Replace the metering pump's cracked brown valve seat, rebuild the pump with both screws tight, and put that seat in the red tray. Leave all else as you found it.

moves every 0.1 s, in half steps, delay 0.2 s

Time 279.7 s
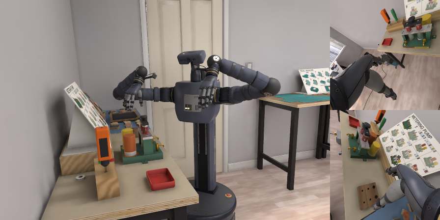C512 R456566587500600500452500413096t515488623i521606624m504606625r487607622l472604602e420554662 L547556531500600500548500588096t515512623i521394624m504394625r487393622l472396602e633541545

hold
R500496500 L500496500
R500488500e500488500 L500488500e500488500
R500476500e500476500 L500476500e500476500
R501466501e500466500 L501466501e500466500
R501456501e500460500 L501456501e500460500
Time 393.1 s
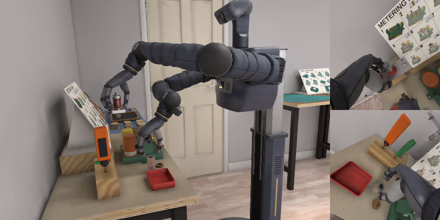C512 R481590467500600500405500468042t515518624i524575625m506575625r490540566l479539559e494538556 L453542468500600500597500523038t515480624i521427625m504426625r487426621l472430609e534504415

R501498501
Lr501504500
R500498503
hold
hold
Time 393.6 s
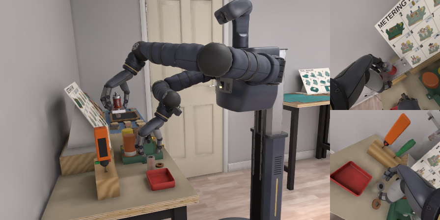C512 R481590467500600500405500468042t515518624i524575625m506575625r490540566l479539559e494538556 L453542468500600500597500523038t515480624i521427625m504426625r487426622l472430609e534504415

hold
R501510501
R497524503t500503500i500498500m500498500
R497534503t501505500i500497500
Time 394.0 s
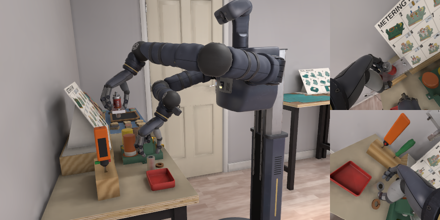C512 R481589468500600500405500468042t515518624i524575625m506575625r490540566l479539559e494538556 L453542468500600500597500523038t515480624i521427625m504426625r488426622l472430609e534504415

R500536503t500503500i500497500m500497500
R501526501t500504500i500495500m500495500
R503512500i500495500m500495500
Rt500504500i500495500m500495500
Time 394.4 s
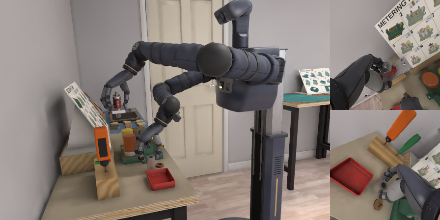C512 R481596468500600500405500468036t515522624i524573625m506573625r490540566l479539559e495542557 L453542468500600500597500523038t515480624i521427625m504426625r488426622l472430609e534504415

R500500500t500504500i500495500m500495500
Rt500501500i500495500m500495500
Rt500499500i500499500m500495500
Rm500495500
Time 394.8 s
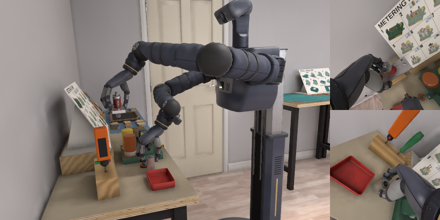C512 R481598468500600500405500468027t515525624i524567626m506567625r490540566l479539559e495543557 L453542468500600500597500523038t515480624i521427625m504426625r488426622l472430609e534504415

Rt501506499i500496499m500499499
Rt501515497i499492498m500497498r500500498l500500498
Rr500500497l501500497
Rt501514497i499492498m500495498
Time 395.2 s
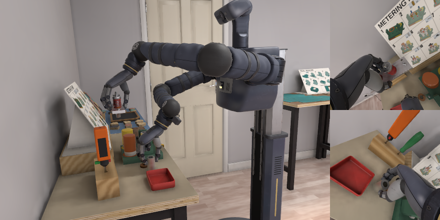C512 R481598468500600500405500468025t515523624i524565626m506562625r490540566l479539559e495543557 L453542468500600500597500523038t515480624i521427625m504426625r488426622l472430609e534504415

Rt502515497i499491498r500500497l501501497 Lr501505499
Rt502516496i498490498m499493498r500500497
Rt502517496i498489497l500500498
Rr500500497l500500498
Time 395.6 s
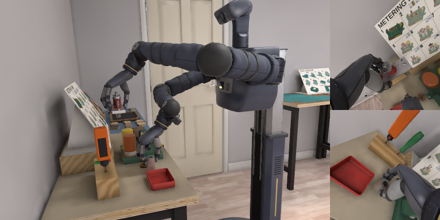C512 R481598468500600500405500468023t515526624i524565626m507562625r491540562l479539556e495543557 L453542468500600500597500523038t515480624i521427625m504426625r488426622l472430609e534504415

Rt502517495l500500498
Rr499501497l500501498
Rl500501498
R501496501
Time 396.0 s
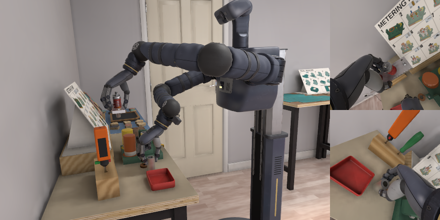C512 R481598468500600500405500468022t515526624i524564626m506562625r491540559l479540553e495543557 L453542468500600500597500523038t515480624i521427625m504426625r488426622l472430609e534504415

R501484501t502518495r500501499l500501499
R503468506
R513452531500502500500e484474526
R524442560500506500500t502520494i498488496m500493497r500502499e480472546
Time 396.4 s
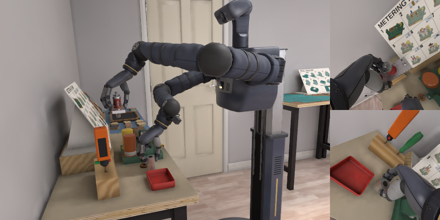C512 R481597468500600500405500468022t515526624i524565626m506562625r490541557l478541551e495543557 L453542468500600500597500523038t515480624i521427625m504426625r488426622l472430609e534504415

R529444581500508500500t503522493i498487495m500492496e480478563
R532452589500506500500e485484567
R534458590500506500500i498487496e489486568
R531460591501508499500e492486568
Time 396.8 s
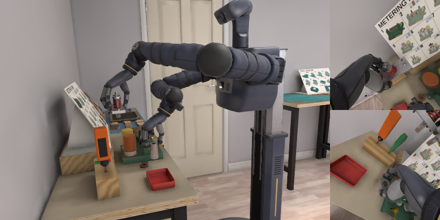C512 R485586479500600500404500471022t515526624i524564626m506561625r490543556l478542551e491538566 L453542468500600500597500523038t515480624i521427625m504426625r488426622l472430609e534504415

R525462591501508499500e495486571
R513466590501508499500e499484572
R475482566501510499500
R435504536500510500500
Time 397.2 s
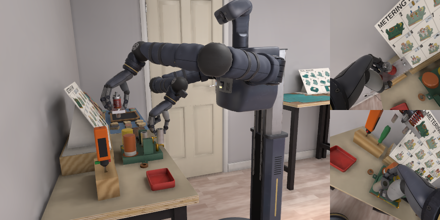C512 R491577499500600499403500476021t515527624i524565626m506562625r490543556l478542551e490535582 L453542468500600500597500523038t515480624i521427625m504426625r488426622l472430609e534504415

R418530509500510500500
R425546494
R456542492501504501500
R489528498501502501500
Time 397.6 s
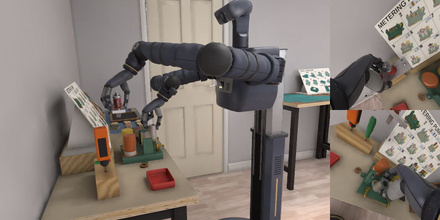C512 R480578508500600499401500484021t515527624i524565626m506562625r490543556l478542551e491534592 L453542468500600500597500523038t515480624i521427625m504426625r488426622l472430609e534504415

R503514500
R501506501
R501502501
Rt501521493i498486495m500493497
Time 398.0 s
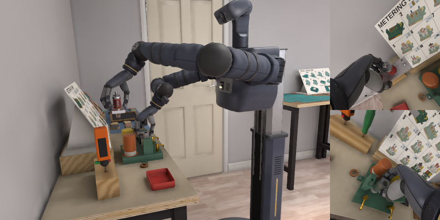C512 R474585507500600500401500485021t515527624i524565626m506562625r490543556l478542551e491537592 L453542468500600500597500523038t515480624i521427625m504426625r488426622l472430609e534504415

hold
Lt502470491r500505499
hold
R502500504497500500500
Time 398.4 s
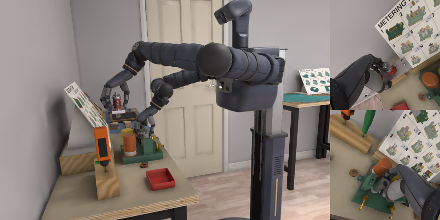C512 R474585507500600500401500485021t514527624i524564625m506562625r490543556l478542551e491537592 L453542468500600500597500523038t515480624i521427625m504426625r488426622l472430609e534504415

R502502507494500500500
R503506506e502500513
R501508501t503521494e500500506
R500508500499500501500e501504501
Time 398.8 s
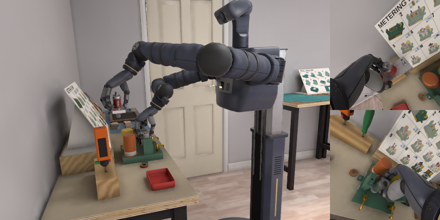C512 R474585508500600498401500485021t514527624i524564625m506562625r490543556l478542551e492538594 L453542468500600500597500523038t516480625i521427625m504426625r488427622l472430609e534504415

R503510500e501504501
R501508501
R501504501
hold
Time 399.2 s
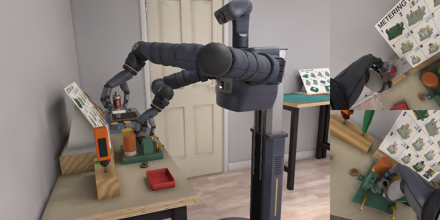C512 R474588508499600497401499485022t514526624i524564625m506562625r490543556l478542551e492538594 L453542468500600500597500523038t516480625i521427625m504426625r488427622l472430609e534504415

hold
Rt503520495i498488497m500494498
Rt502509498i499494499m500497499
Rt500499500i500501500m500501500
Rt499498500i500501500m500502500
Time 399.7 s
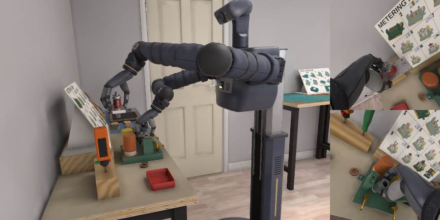C512 R474588508499600497401499485022t514526624i524564625m506562625r490543556l478542551e492539594 L453542468500600500597500523038t516480625i521427625m504426625r488427622l472430609e534504415

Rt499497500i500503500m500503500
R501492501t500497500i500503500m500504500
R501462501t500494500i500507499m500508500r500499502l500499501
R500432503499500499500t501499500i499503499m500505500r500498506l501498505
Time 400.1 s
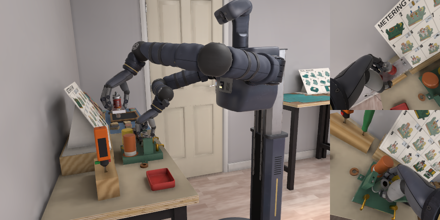C512 R474588508499600497401499485027t514524624i525567626m506564625r490543556l478542551e492539594 L453542468500600500597500523038t516480625i521427625m504426625r488427622l472430609e534504415

R497428519484498496500t501492500i499510500m500512500r500499504l500499504
R493442537471498496500t501485500i500516500m500518500r500497504l500499503
R491454549466498493500t500478500i500523500m500524500r500498504l500500502
R488460552464496492500t500483500i500517500e539492603
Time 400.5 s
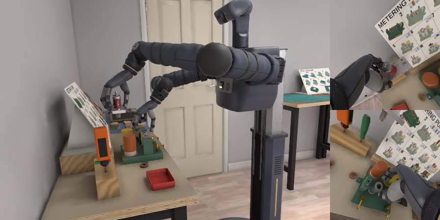C512 R474577509501600492401499485039t515519624i524573625m506573625r490541560l478540555e492534598 L453542468500600501597500523038t516480625i521427625m504426625r488427622l472430609e534504415

R488464552464496492500l500500502
R490468550464498492500r500500502 L504498504
R491470549464498492500l500500502 L519514536e491498510
R490470550464498492500r500501501 L532534572499500501500e480504522
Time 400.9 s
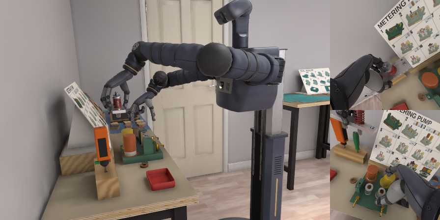C512 R471567519506594467402500483084t515497625i524596626m506596625r490539564l478540557e500533620 L453542468500600500597500523038t516480625i521427625m504426625r488427622l472430609e534504415

R490470553464498492500r500501501l501499502 L538542592e473512530
R488470554464496492500l501499501 L538542592499500501500e471514535
R488470552464496495500 L539542587500500503500e468512544
R489470547464498495500 L539544585e467516548
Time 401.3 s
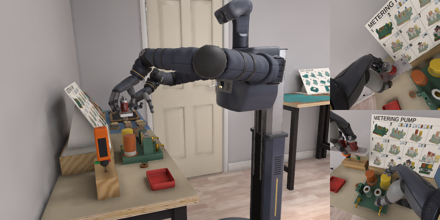C512 R469560529512581443402501481085t515496625i524597626m506597625r490540566l478539559e514532638 L459549481499600500597501523038t516480625i521427625m504426625r488427622l472430609e530506420

R489470547464498492500 L539542585501502501500e467520551
R488470549464496492500 L538544586500502503500e467518557
R488472549464498492500 L535554580e469524561
R489474544466498493500 L529558569e473534556
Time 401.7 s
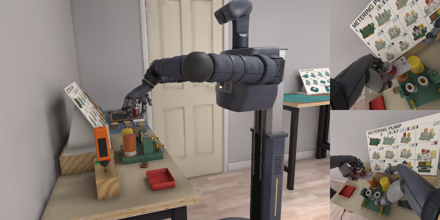C512 R467553539518562424402501478085t515496625i524597626m506597625r490540566l479539560e527528649 L467559500497600500597503523038t516480625i521427625m504426625r488427622l472430609e523510430

R494482527479498497500e522508509 L519546539e487528535
R499492507493500499500 L508528510e496514510
L501514496
L500502497
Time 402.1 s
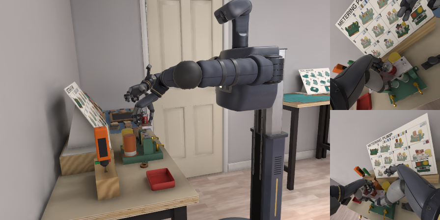C512 R464547549521543412403499477085t515496625i524597626m506597625r490540566l479539560e535527653 L473571515496600499597504522038t516480625i521427625m504427625r488427622l472430609e517516441

Lt500470491
hold
hold
hold
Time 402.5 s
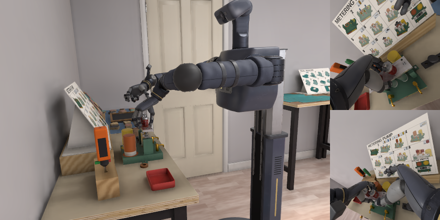C512 R465547548521542412403500477085t515496625i524597626m506597625r490540566l479539560e535528653 L473574514497600500597503522038t516480625i521427625m504427625r488427622l472430609e517517441

hold
hold
R501500499 L501494499
hold
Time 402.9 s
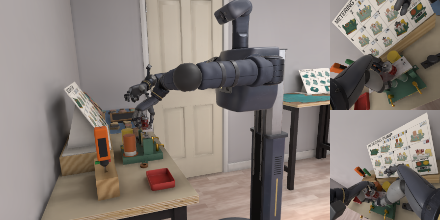C512 R465547548521542412403500477085t515496625i524597626m506597625r490540566l479539560e535528653 L473574514497600500597503522038t516480625i521427625m504427625r488427622l472430609e517517441

hold
hold
L500498497500502497500
R503500500 L499502499500502494500
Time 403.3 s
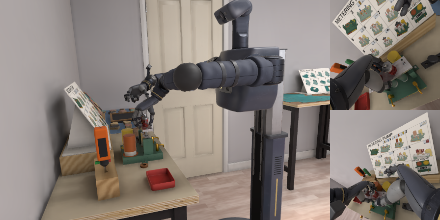C512 R465547548521542412403500477085t515496625i524597626m506597625r490540566l479539560e535528653 L473574514497600500597503522038t516480625i521427625m504427625r488427622l472430609e517517441

L499508499501502496500
L500516500
L501520499
L503520500
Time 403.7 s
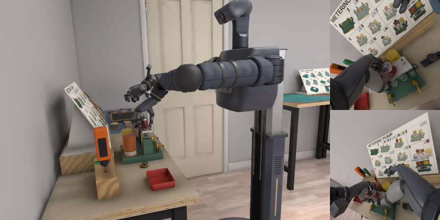C512 R465547548521542412403500477085t515496625i524597626m506597625r490540566l479539560e535528653 L473576514499600500598500521038t516480625i521427625m504427625r488427622l472430609e517518441

L503518500
L500516500
L500508500
hold
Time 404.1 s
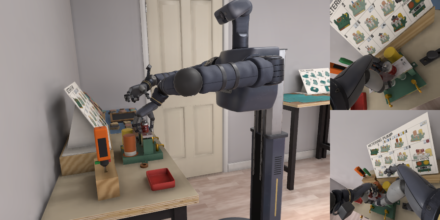C512 R465547548521542412403500477085t515496625i524597626m506597625r490540566l479539560e535528653 L473581514499600500598501521038t516480625i521427625m504427625r488427622l472430609e518521441

hold
L503498500t499477494i499513496m500507498r500504499
Lt500492499i500505499m500502499r500501500
L500496500t500501500i500499500m500499500r500499500l500499500
L500490500t500502500i500498500m500498500r500498500l500497500
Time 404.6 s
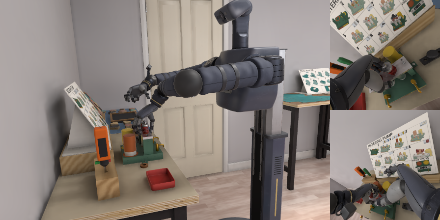C512 R465547548521542412403500477085t515496625i524597626m506597625r490540566l479539560e535528653 L473582514499600500598501521038t516480625i521426625m504426625r488427622l472430609e518522441

L503470500t500502499i500497500m500497500r500496500l500496500e500480497
L503450500t500503500i500496500m500496500r500495500l500495500e499464499
L500440500t500505500i500496500m500496500r500495500l500491500
L499442499t499503500r500497500
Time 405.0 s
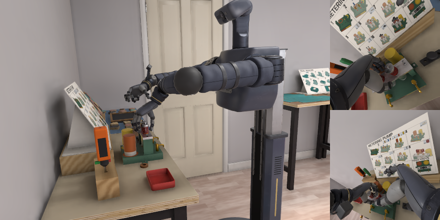C512 R465547548521542412403500477085t515496625i524597626m506597625r490540566l479539560e535528653 L473577514499600500598501521044t516483624i521424625m504424625r488423622l472427609e518520441

L500464500i500499500m500499500
L501490499t499500500
L501500499
Lt500499500
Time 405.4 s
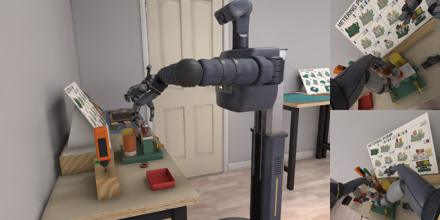C512 R465547548521542412403500477085t515496625i524597626m506597625r490540566l479539560e535528653 L473568514499600500598501521051t515486624i521421625m504420625r488420622l472419609e518514440

hold
hold
hold
L500502500
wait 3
Lt500501500i500499501
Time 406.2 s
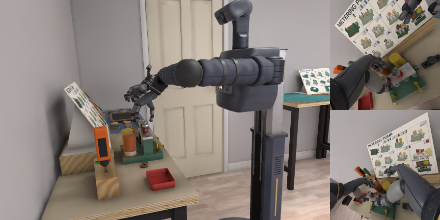C512 R465547548521542412403500477085t515496625i524597626m506597625r490540566l479539560e535528653 L473568514499600500598501521050t515486624i521420625m504420625r488420622l472419609e518514440

Lt500506501i500492502m500496501r500506498l501501500
Lt500516501i501485501m501487501r500524488l503516498
Lt500522499i502479498m502479500r501536468l506537483
Lt500519498i502483498m502479499r502531455l506539461
Li502490498r502514460l503522456
Lr501503478l501505473
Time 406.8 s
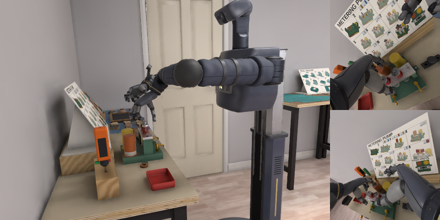C512 R465547548521542412403500477085t515496625i524597626m506597625r490540566l479539560e535528653 L473568514499600500598501521088t515505625i523401626m505403626r489453598l477449599e518514440

hold
Ll501500498
L492492479t500488501i500508501m500508500r500499499l500499497
L479480443500498500500t500483502i500512501m500511500
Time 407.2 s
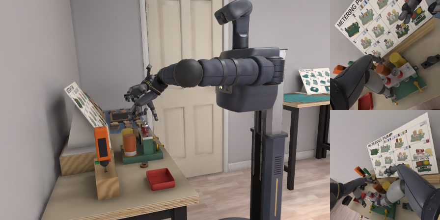C512 R465547548521542412403500477085t515496625i524597626m506597625r490540566l479539560e535528653 L473568514499600500598501521096t515512623i524395624m506394626r490460567l479462563e518514440

L472472418500496500500t500485501i500513500m500511500
L470470408t500488500i500511500m500511500e533482440
L469468409500498500500t500496500i500511500m500512500e537478439
L469468412t500495500i500505500m500510500
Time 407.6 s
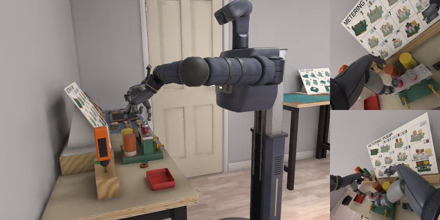C512 R465547548521542412403500477085t515496625i524597626m506597625r490540566l479539560e535528653 L468564501500600500597500522072t515495625i524409625m506406626r490459566l479461560e521513432

L469470412500498500500i500504500m500505500
R500500500 L469470412500496500500t500496500i500501500m500500499
L470470411t501486499i499507500m500505499r500500498l500500498
L470470411500498500500t500498500i500502500m500503500r500500499l500500499
